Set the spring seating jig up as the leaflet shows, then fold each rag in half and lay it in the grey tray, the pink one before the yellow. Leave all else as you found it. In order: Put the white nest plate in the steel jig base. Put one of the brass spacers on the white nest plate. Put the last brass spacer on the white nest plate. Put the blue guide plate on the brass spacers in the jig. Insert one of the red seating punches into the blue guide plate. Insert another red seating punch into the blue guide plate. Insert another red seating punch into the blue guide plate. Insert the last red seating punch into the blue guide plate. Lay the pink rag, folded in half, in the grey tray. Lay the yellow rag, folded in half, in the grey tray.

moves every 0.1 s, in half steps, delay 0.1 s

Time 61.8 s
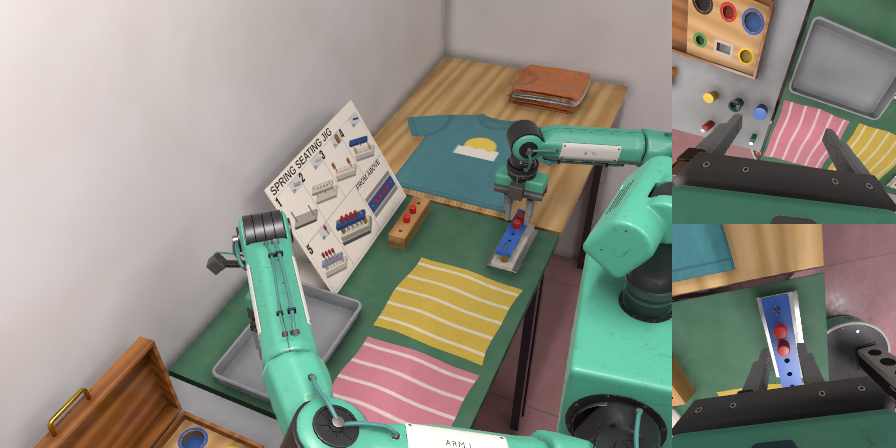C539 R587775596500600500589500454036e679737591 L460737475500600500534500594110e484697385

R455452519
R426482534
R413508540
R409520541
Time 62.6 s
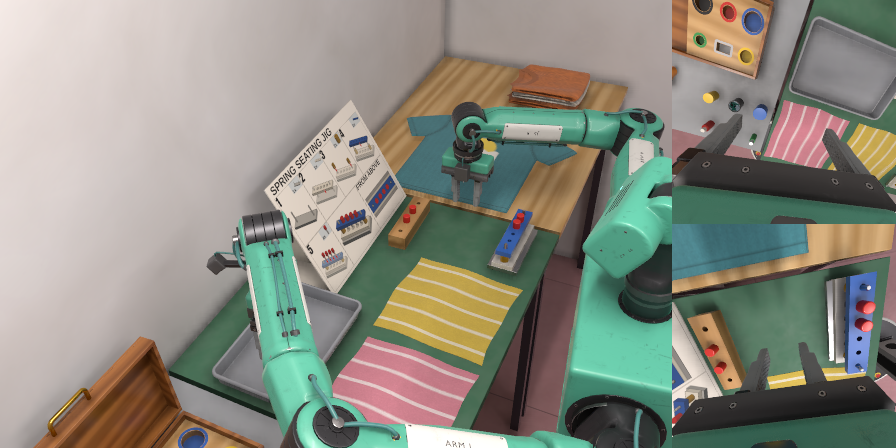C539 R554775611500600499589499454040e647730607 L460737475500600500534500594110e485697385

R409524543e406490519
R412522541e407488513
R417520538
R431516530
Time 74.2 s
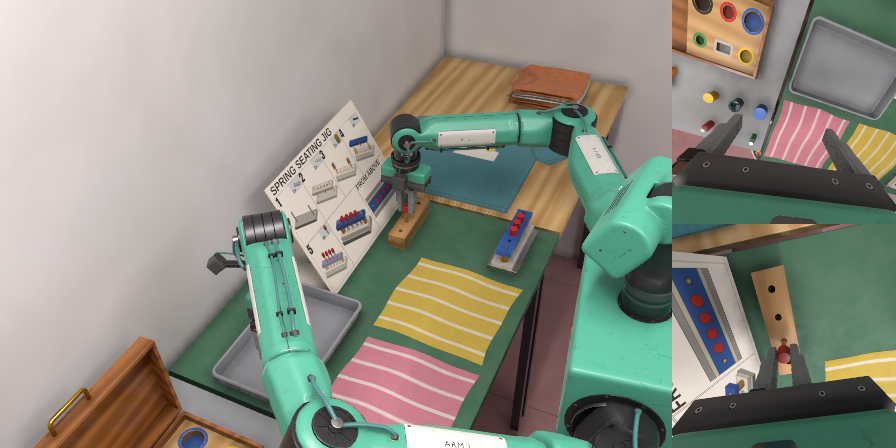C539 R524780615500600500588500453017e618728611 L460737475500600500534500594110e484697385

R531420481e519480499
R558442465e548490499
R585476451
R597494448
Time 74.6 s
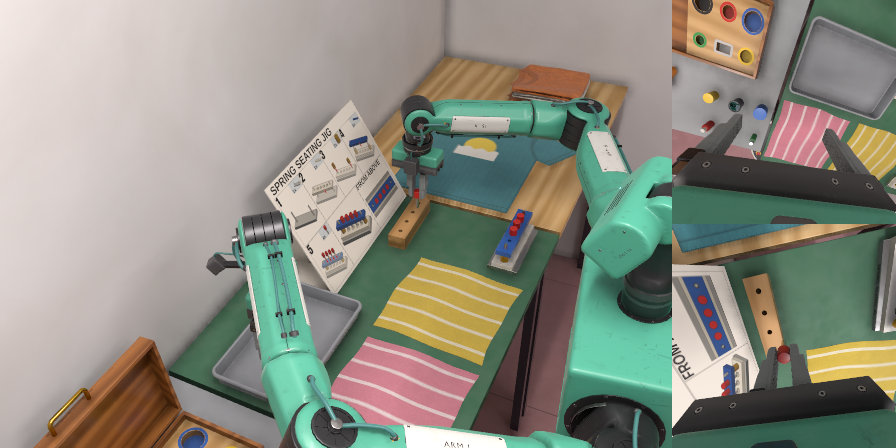C539 R535769608500600501588501453017e628726610 L460737475500600500534500594110e484697385

R601498445
R600498444
R600498444
R598498445
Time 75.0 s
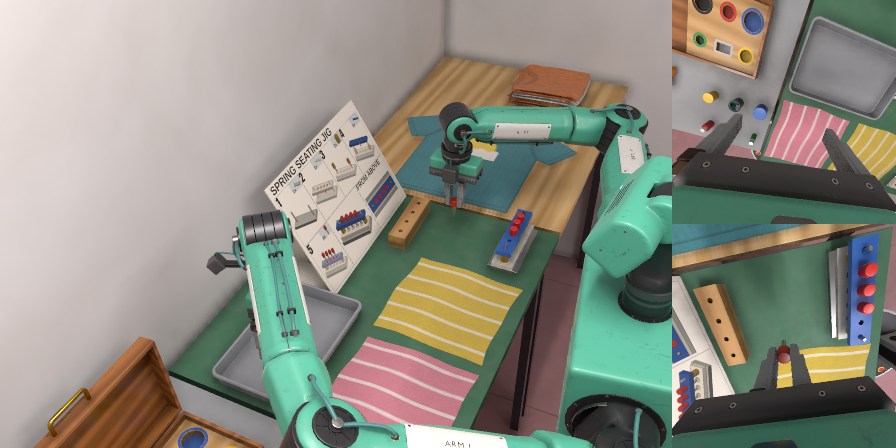C539 R556768597499600501588501453017e648730607 L460737475500600500534500594110e484697385

R596498446
R593498448e578524466
R585498451e574526466
R564500463e554520473
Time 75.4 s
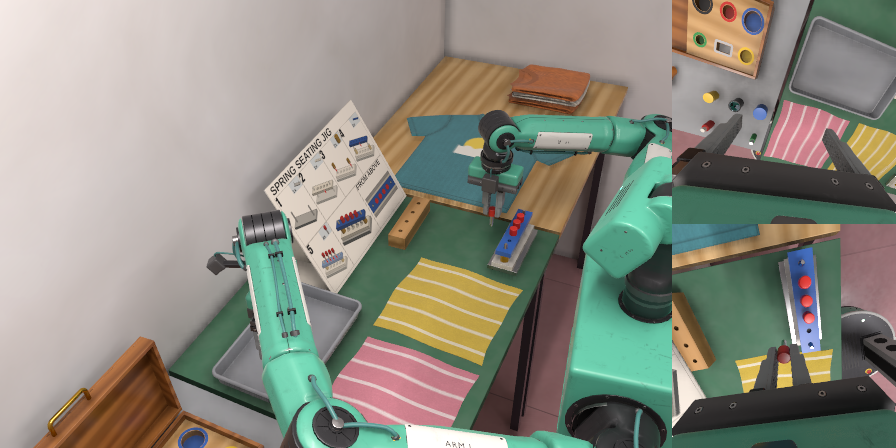C539 R576768587499600501588501453017e666735599 L460737475500600500534500594110e484697385

R542500473
R520498486
hold
hold
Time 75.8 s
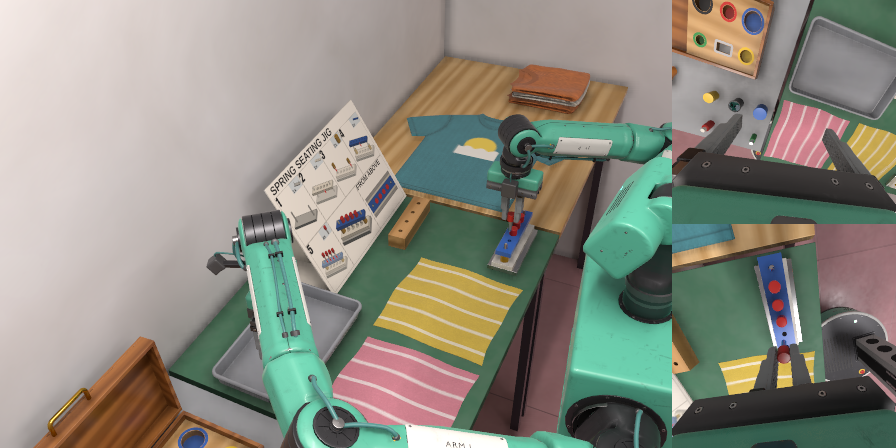C539 R581768583500600501588500453017e670736597 L460737475500600500534500594110e484697385

hold
R503512498
R503526498
R503530498
R502524499
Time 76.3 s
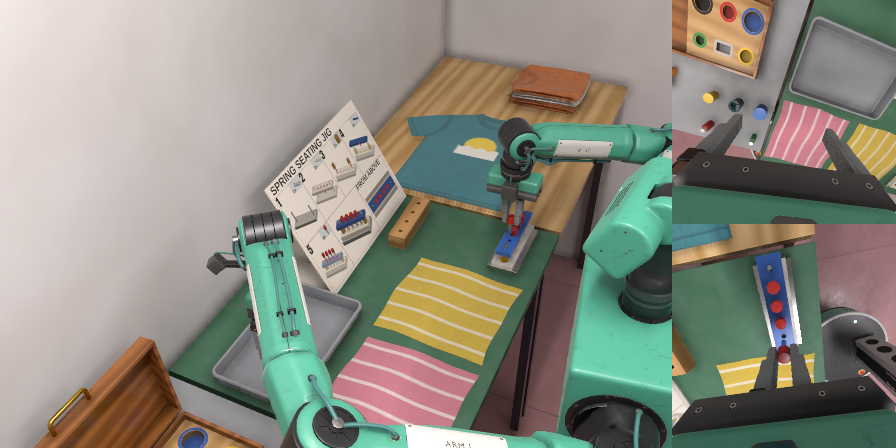C539 R581772583500600500588500453017e672736596 L460737475500600500534500594110e484697385

R502522499
R502522499
R501530497
R501538497
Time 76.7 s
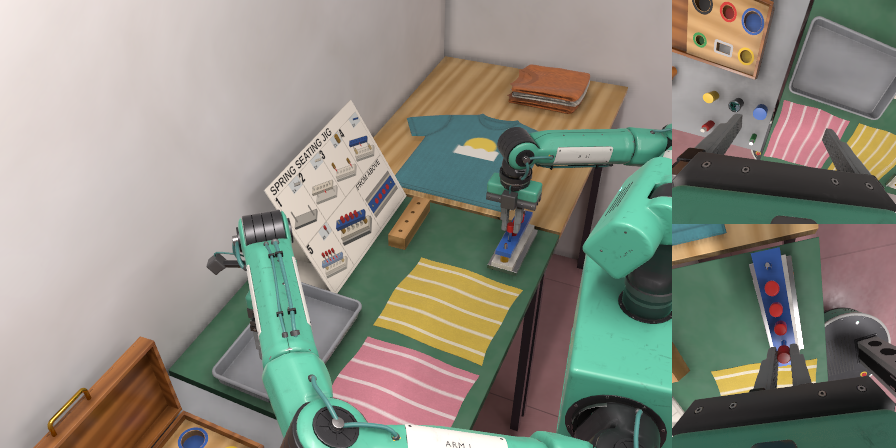C539 R581777584500600500588500453017e673736595 L460737475500600500534500594110e484697385

R502532496
R502520499
R502508499
hold
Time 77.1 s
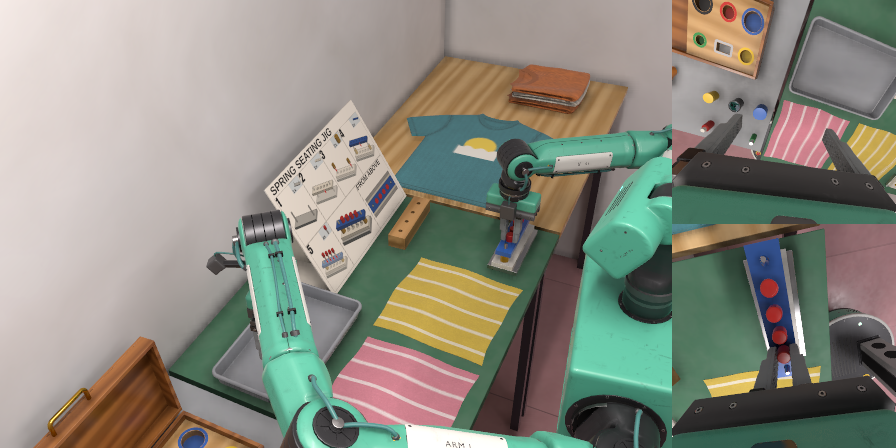C539 R581784583500600500588500453017e674735595 L460737475500600500534500594110e484697385

hold
R501500497500500500519 L506506498500506500460
R501498497e497506502 L512514496500514500460
R501482497e495506503 L517522493500522500460
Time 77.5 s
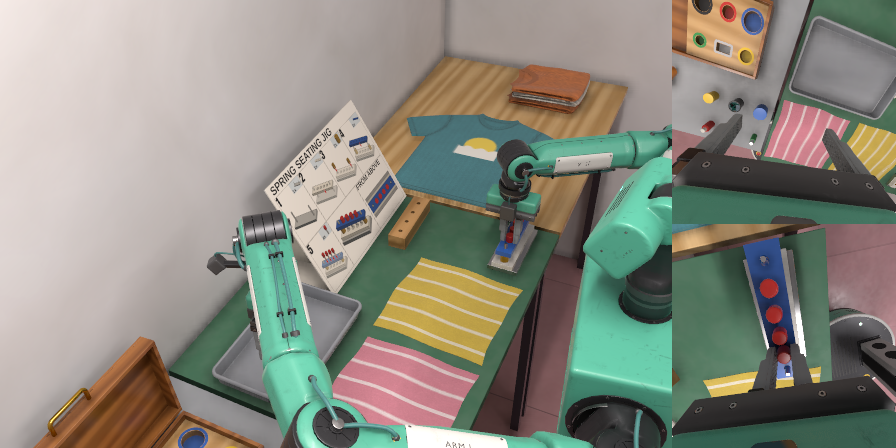C539 R581784583500600500588500453035e674736595 L461738475500600500536500593093e484698385

R501462497e489504505 L522528490500526500460
R501434497e484502509 L528538488502534499476
R494418492500500500504e477500516 L531544488502540499500
R472444463 L534548489500544500500
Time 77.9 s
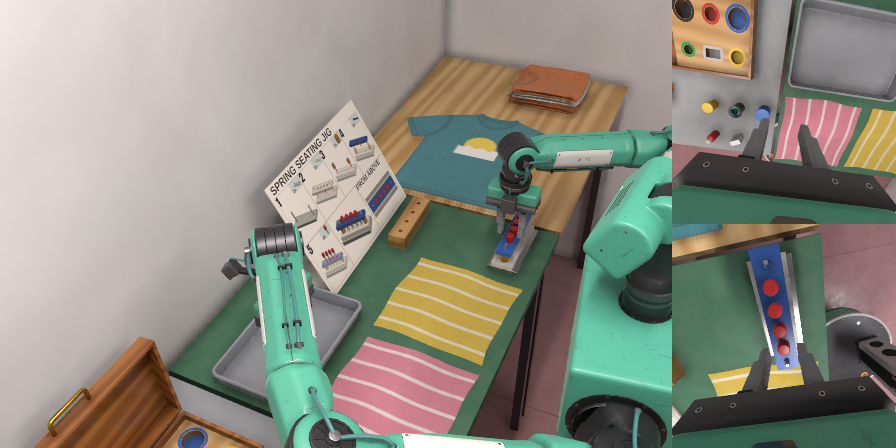C539 R581774583500600500588501453040e671736596 L466746473500600501556500583040e483702381

R449484436 L538552488500546500500
R435514419 L537554487500548500500
R433526413 L538554488502548499500
R433528413 L538552488502548499500
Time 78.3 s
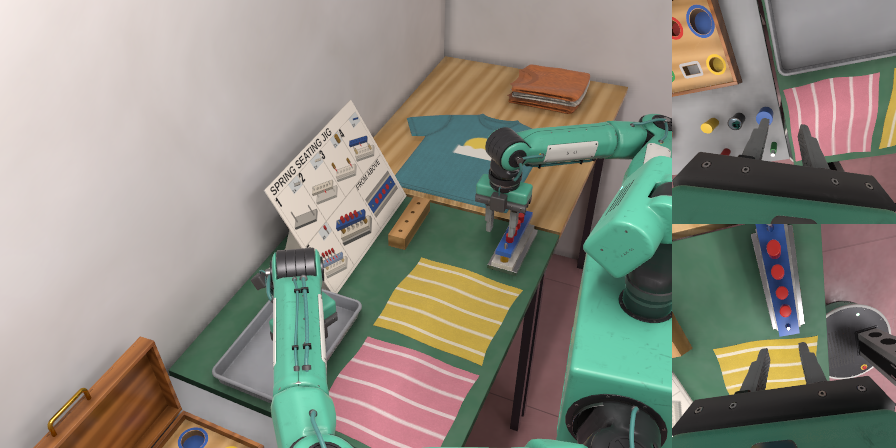C539 R570772570500600500588500453040e653731605 L473757471500600500581500559040e482709378

R433528413 L540552487500548500500
R433528413500500500500 L538554488500548500500e497526492
R433530413e357480514 L538554488499548498500
R431530414 L538554488500548500500
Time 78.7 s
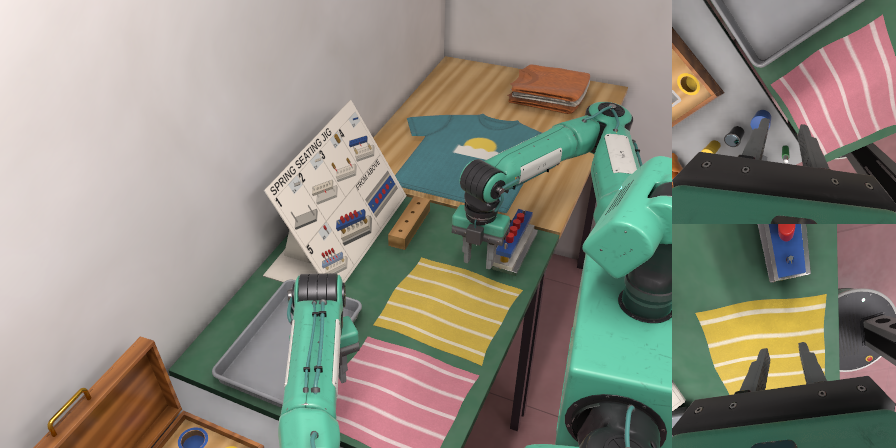C539 R558778554500600500588500453040e632728610 L480767469500600501595500531040e481714376

R432528416 L539552486500548500500
R433528413 L539552486500548500500
R433528413 L540554487500548500500
R432528416e365504459 L536550489502544499500
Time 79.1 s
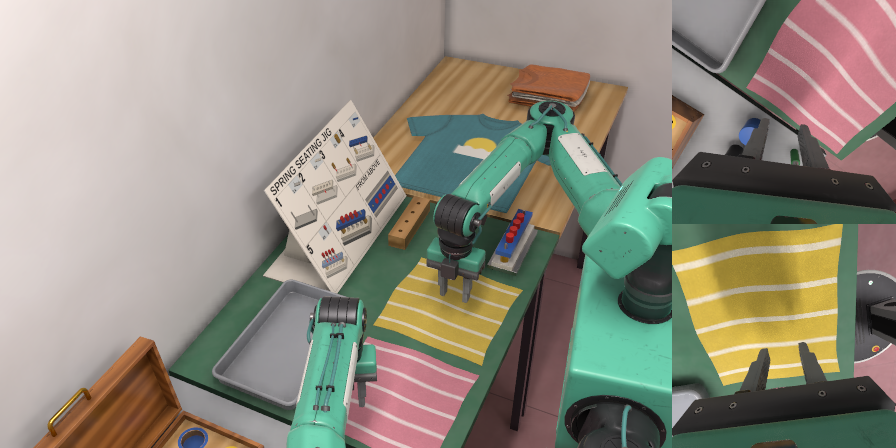C539 R541785533501600500588499453040e593726607 L489781467500600500600500491040e480722374

R432528416501500502500e375502455 L532546490502540499500
R436526418 L529540490500536500500e499518498
R442524426 L526532492500530500500
R457516445 L519520496500524500500
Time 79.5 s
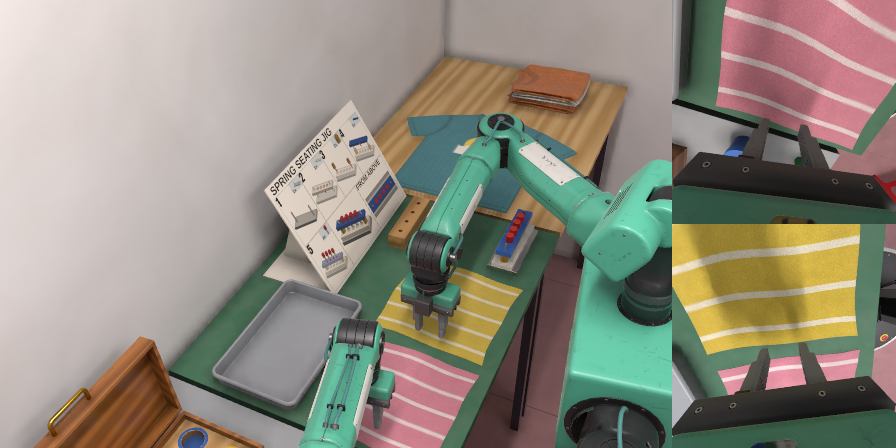C539 R527791516501600501588500453040e568726596 L495790465500600500593500463040e480726374

R473514465 L515520494499516498500
R489504484 L509508499500510500500
R497500495
hold
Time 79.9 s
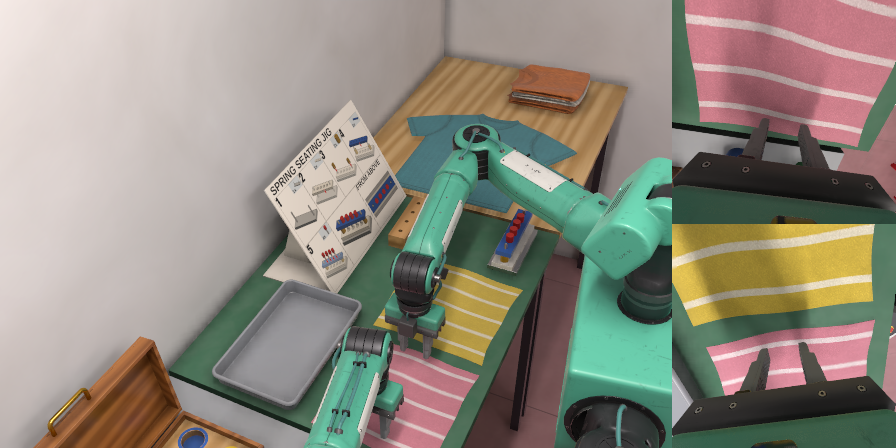C539 R522794509500600501588500453040e562728592 L498794464500600500588500453040e480728374

L502498499
hold
hold
R503498501
L502498499
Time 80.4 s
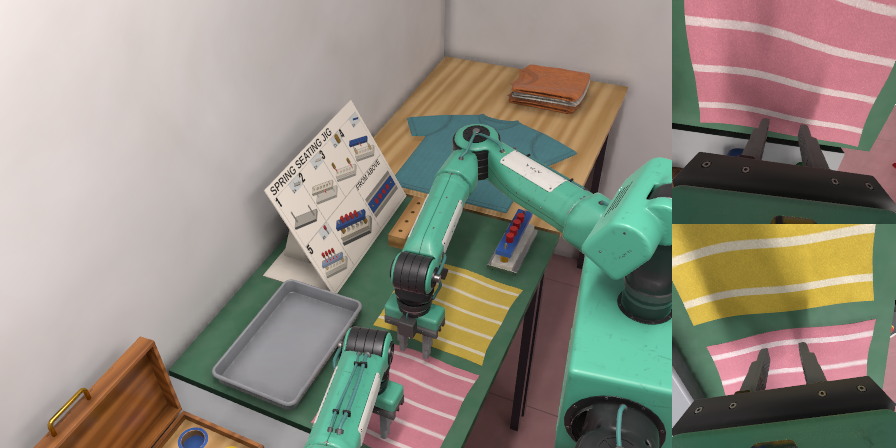C539 R522794510500600500588500453040e562728592 L498794464500600500588500453040e480728374

R503498501
hold
L502498499
hold
R503504498 L502504499
R508514494500502500500 L503512498500502500500
R510522493500504500500 L503520498500504500500
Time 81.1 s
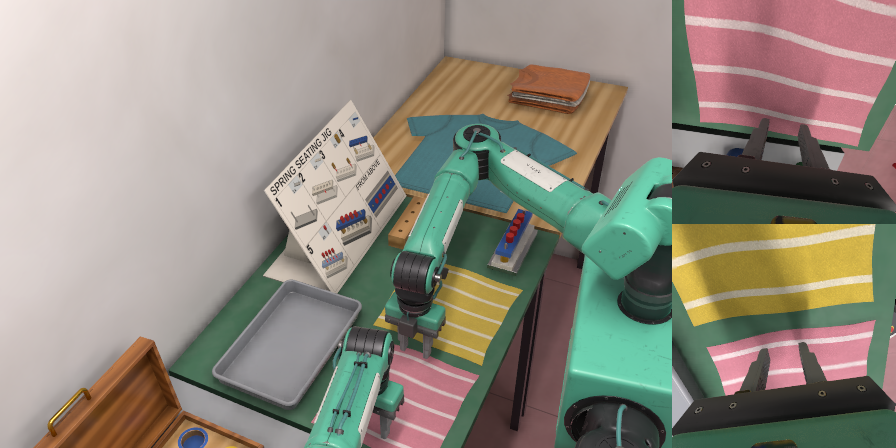C539 R522795510500600500588500453040e562728592 L498795464500600500588500453040e480728374

R507526495 L503522498
R505522497500502500500 L502518499500502500500
R503516498 L502514499
R502508499 L502508499
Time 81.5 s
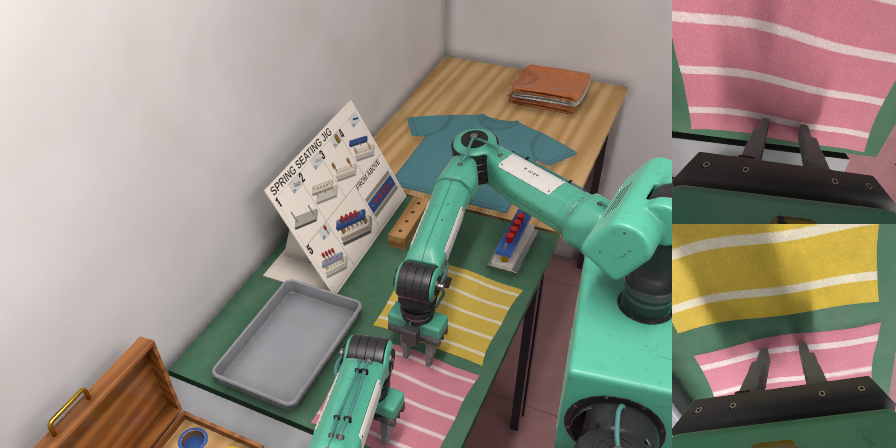C539 R523800509500600500587500451040e562731592 L498799464500600500587500451040e480731374

R502508499
R502506499500500500490 L502504499500500500490
hold
R502506499500500500490 L502504499499500498490
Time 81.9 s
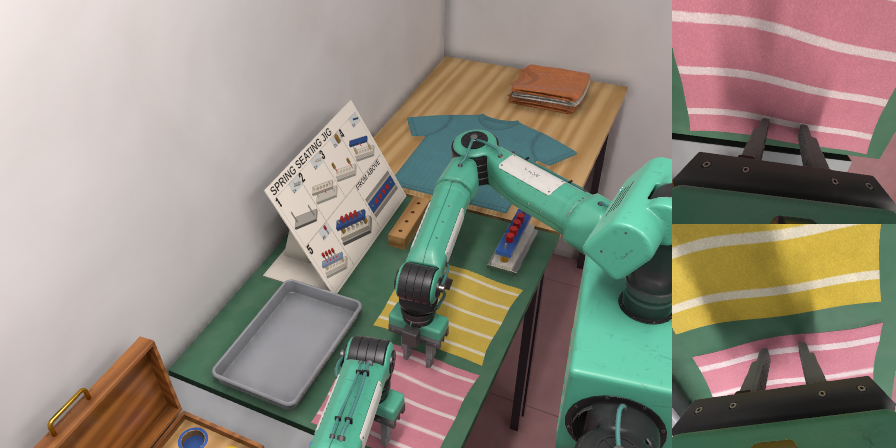C539 R523800509500600501587501451031e562731592 L498799464499600500587501451032e480731374

L502504499499500498490
R501506502500500500490 L502504499499500498490
R501506502499500498490 L503504498500500500490
R501506502499500498494 L503504498500500500493
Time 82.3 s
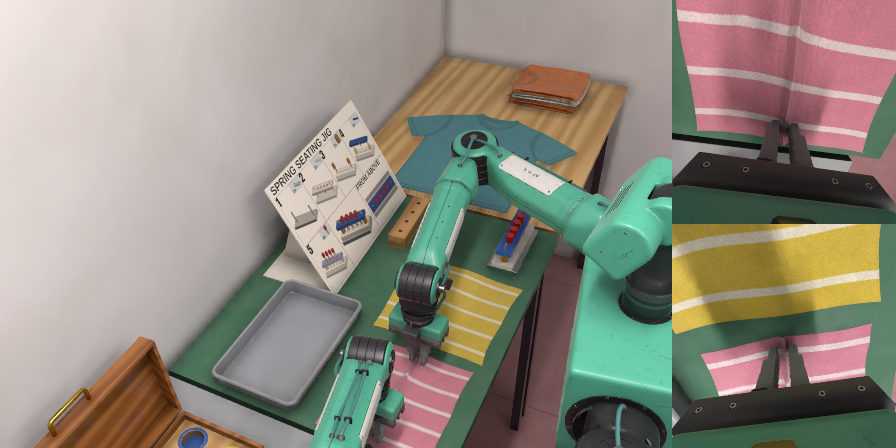C539 R523800509500600501587501451013e562731592 L498799464500600500587500451012e480731374

R503506501500500500494 L503504498499500498494
hold
R502508499
R502508499500500500495
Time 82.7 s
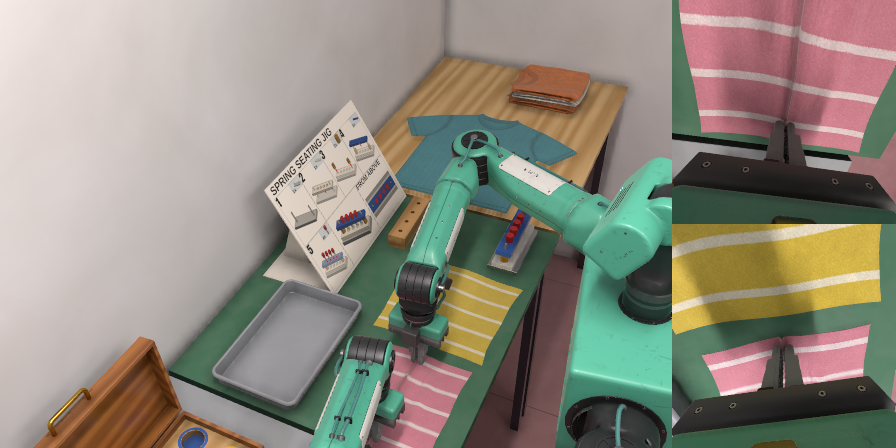C539 R523800509500600500587500451004e562731592 L498799464500600500587500451003e480731374

hold
hold
R503494501 L502492499
R503480501 L502478499
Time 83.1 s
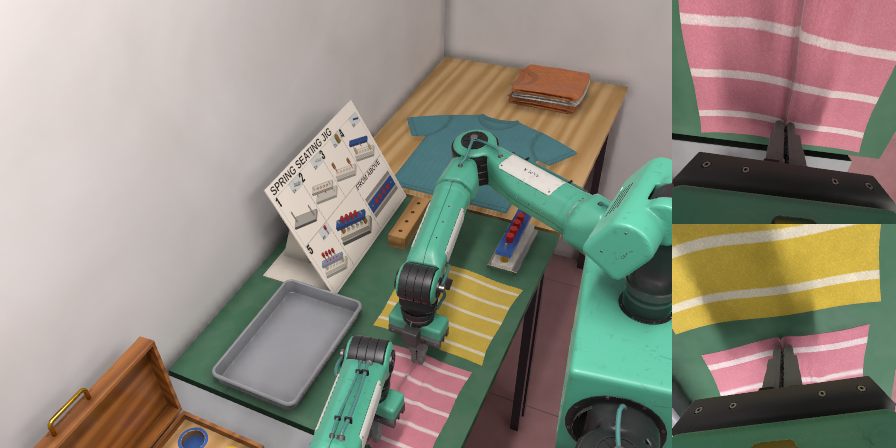C539 R523800509500600500587500451002e562731592 L498799464500600500587500451003e480731374

R500452500 L502450499
R502428499 L502428499e502460492
R503414498 L502414499e503452498
R500410500 L500412500e504452495
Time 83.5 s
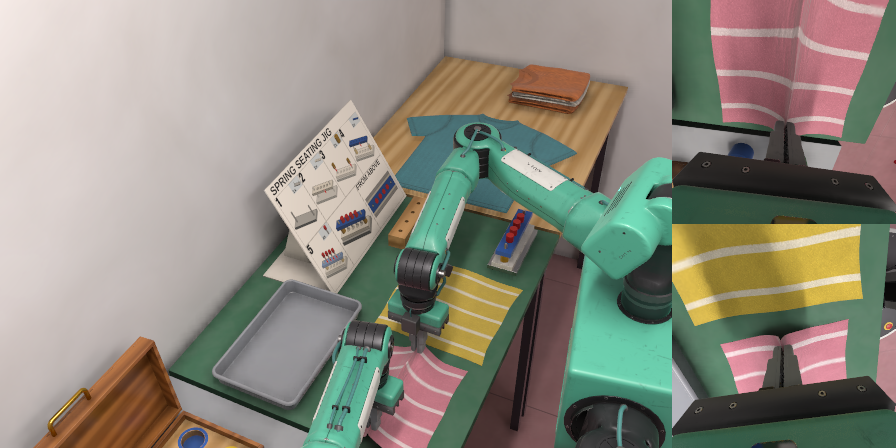C539 R523786509500600500587501451002e563724592 L498786464500600500587500451003e480723373

R493410505 L493412505501500502500
R482414510501500502500 L482414510502500503500
R464422522503500505500 L466422521503500505500
R448434533506500508500 L448436533504498509500
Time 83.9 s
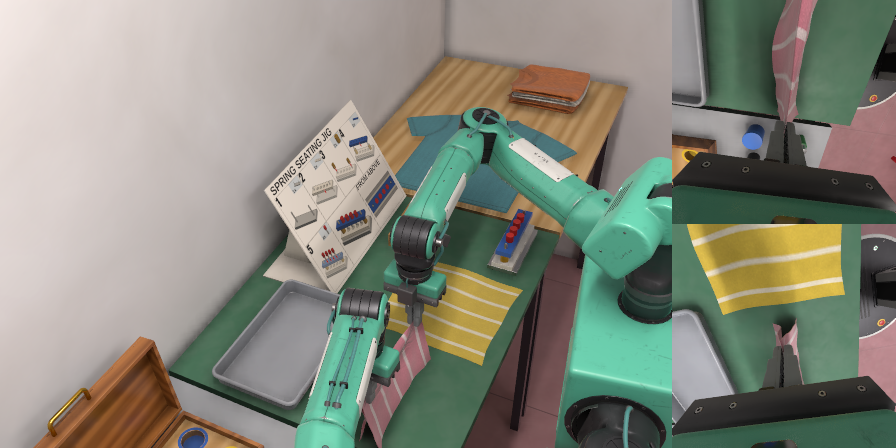C539 R519768511498600501587502451002e564716592 L494768466498600501587502451003e481714374

R430454546506500513500e508476502 L430456546505498511500
R418474554507498514500 L419474551507500514500
R413488557507498514500 L414488554509500516500e496494537
R412496556509500516500 L414496554509498516500e496498539
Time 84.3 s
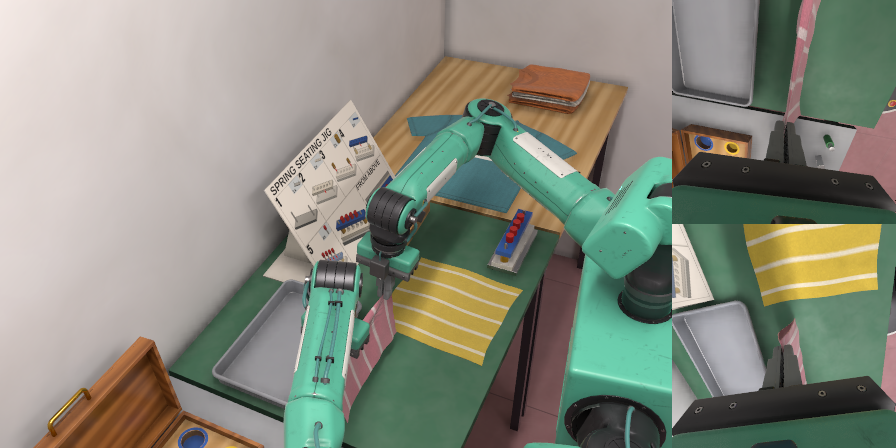C539 R502762522489599506587512452002e565712592 L477761477489599506587513452003e481711381

R410496557510500518500 L412496556509498516500e495504542
R413496557510498518500 L411496554509500516500e496504544
R413496557509498516500 L411496554509500516500
R412498556509500516500 L411496554509500516500
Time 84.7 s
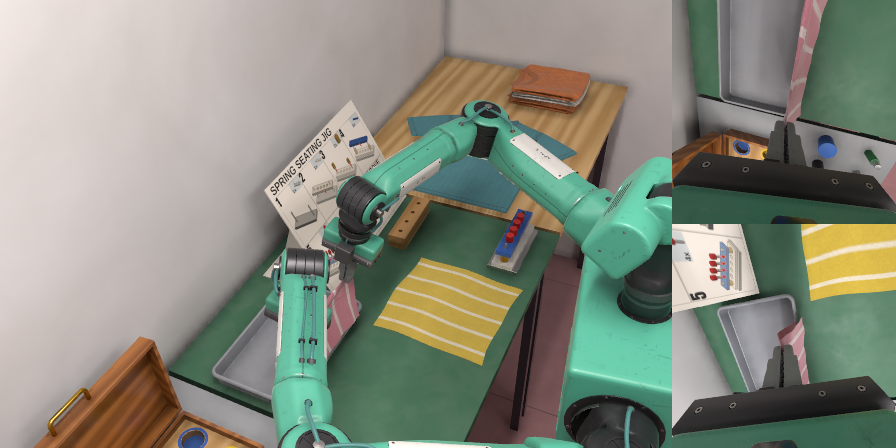C539 R483761534478597511585525454002e563713591 L458760489479597512585524454003e480712390

R409498558510500515500 L409498555509498516500
R410496557510498515500 L411498554510498518500e500508556
R410494557510498518500 L411496554508498519500e502508559
R412494556510500518500 L413494553507500517500e504510563
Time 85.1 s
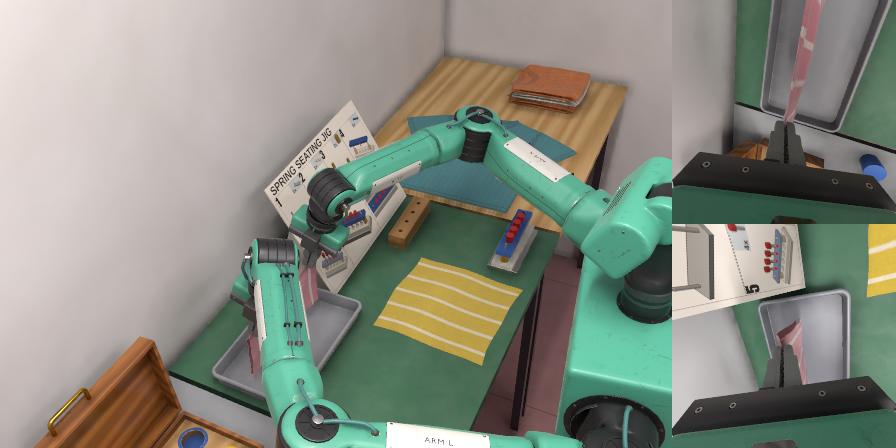C539 R464760546468593517582536457002e559714588 L439759501468593517583536457003e480713401

R420496553509500516500 L417496549509500516500e504516563
R429498544507498514500 L427496543507498514500e507516556
R448498533507498510500 L447498529505498511500e507508546
R468496520505500507500 L466498518503500508500e505508533
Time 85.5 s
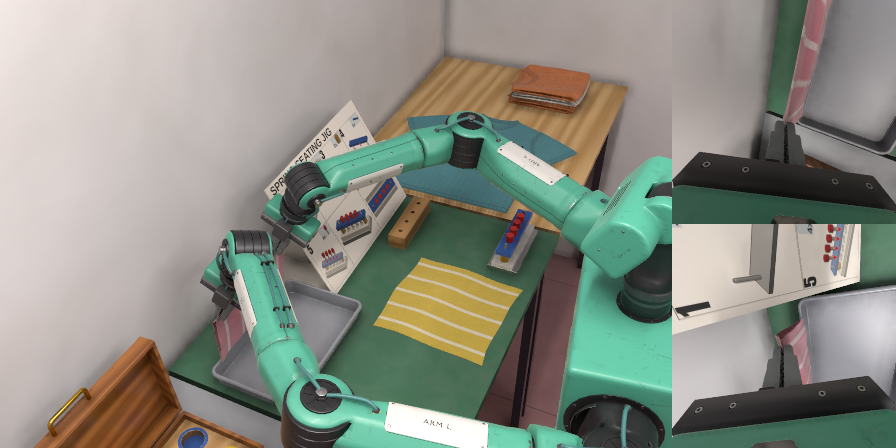C539 R448759556460589521579545459002e555715585 L424759511461590521579545459003e482715412

R486498507 L483498507
R497498502
hold
hold
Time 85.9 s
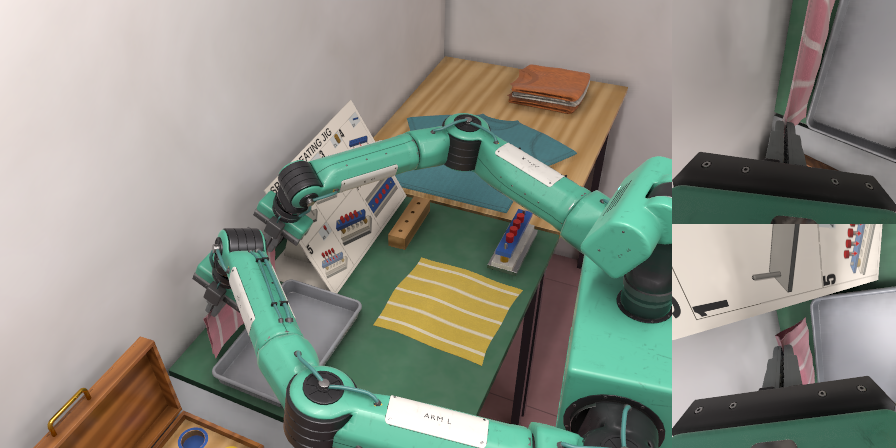C539 R446759557459588521578547459002e554716584 L422758512459589522579546459003e482715414

hold
hold
hold
hold
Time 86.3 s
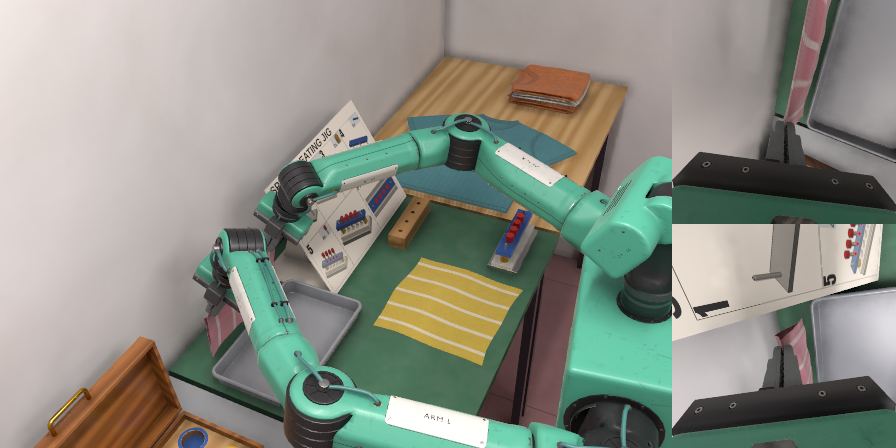C539 R446759557459588521578547459002e554716584 L422758512459589522578546459003e482715414

hold
hold
hold
hold
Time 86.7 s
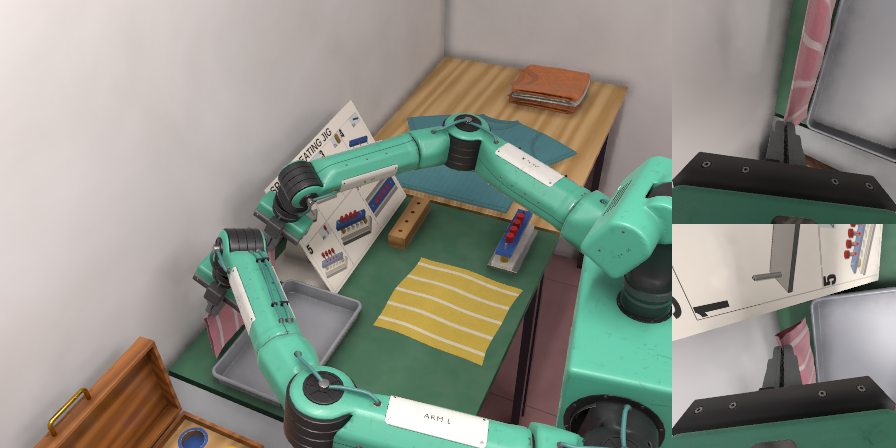C539 R446759557459588521578547459002e554716584 L422758512459589522578546459003e482715414

hold
hold
hold
hold
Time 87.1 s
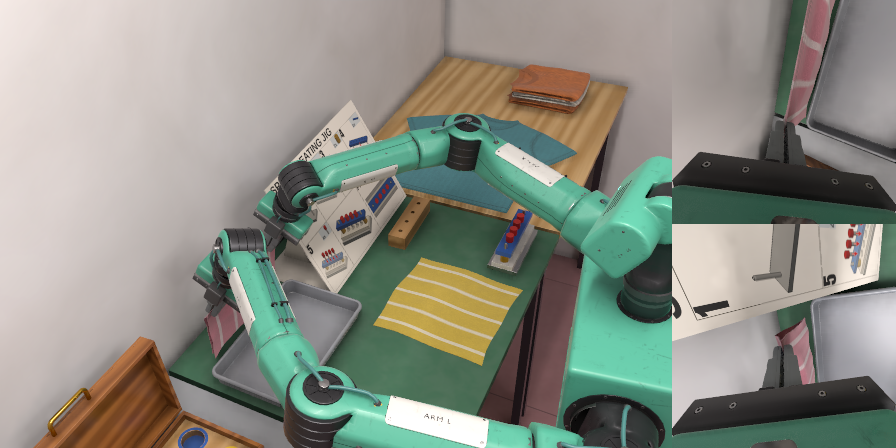C539 R446759557459588521578547459002e554716584 L422758512459589522578546459003e482715414

hold
hold
hold
R507510495 L507508493
R514522493 L513522491
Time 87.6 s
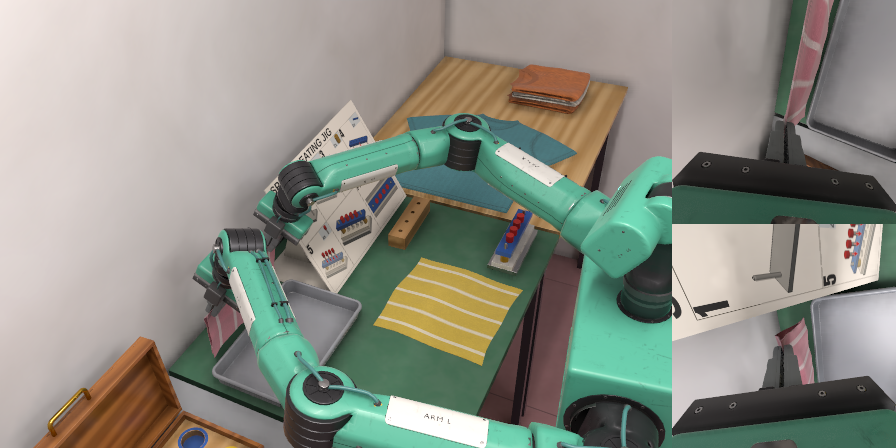C539 R446759557458588521578547459002e554716584 L422758512459589522578546459003e482716414

R524538489 L521538485
R530548484 L529550482
R539556478 L536556478
R542554476 L541556474e493520466
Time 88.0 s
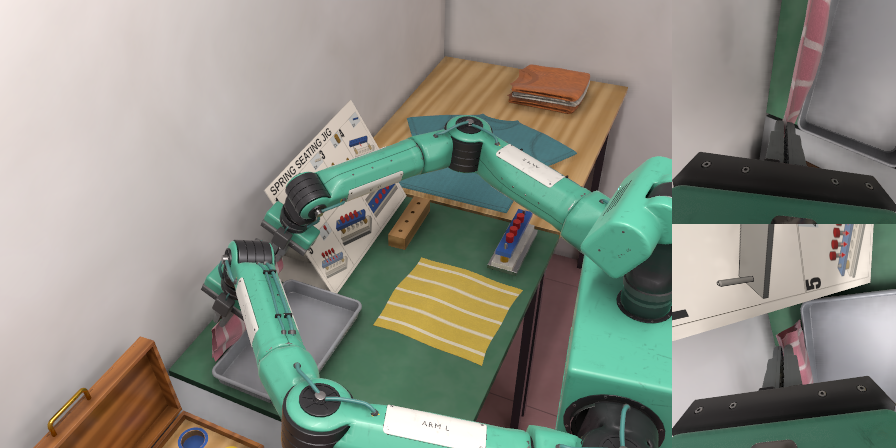C539 R450767555458588522578547459002e556719587 L426766510459589522578546459003e481719410

R545554474 L547552473
R548552474e513518513 L548550472
R550552473e512516511 L548552472500500500500
R550550473 L548552472
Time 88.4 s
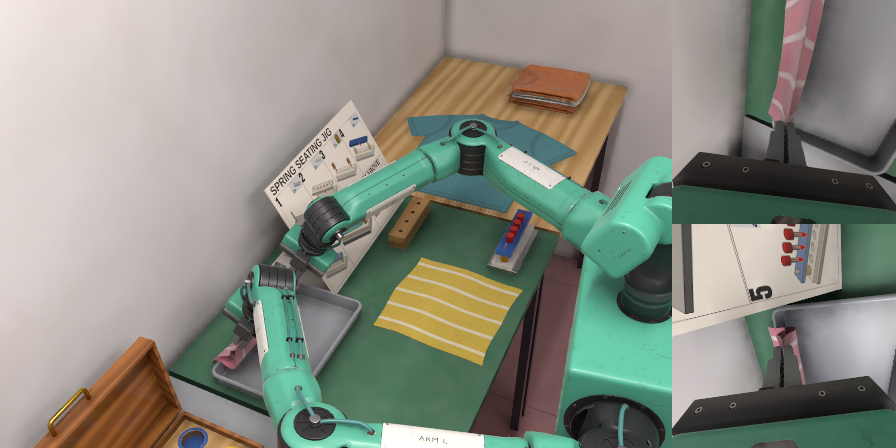C539 R460779550458588522578547459002e561724591 L436778505459588522578547459003e479723401

R550550473 L550552470
R550548473 L550550473
R548548474503502501500 L548550472
R545546477 L545546474
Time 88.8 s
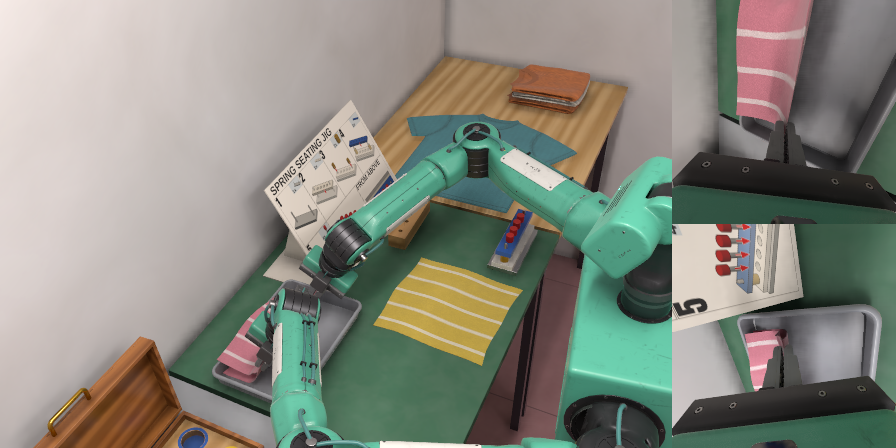C539 R469789545458588521578547459002e563727593 L445788500459588522578547459003e478727396

R535534481500500500500 L534534479
R525522487 L524522486e500506493
R513510494 L512510492
hold
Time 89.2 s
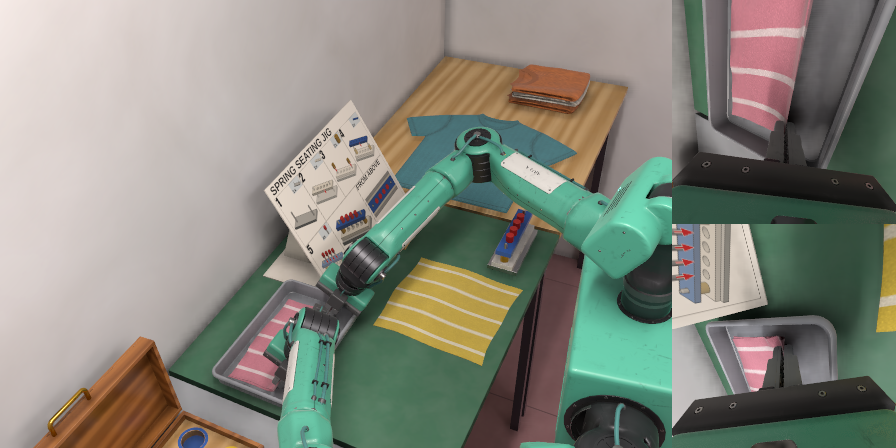C539 R477797541458588522578547459002e564731594 L452796496459588522578547459003e478730392

L501500497500500500500
hold
R502498499500500500516 L502498496500500500515
hold
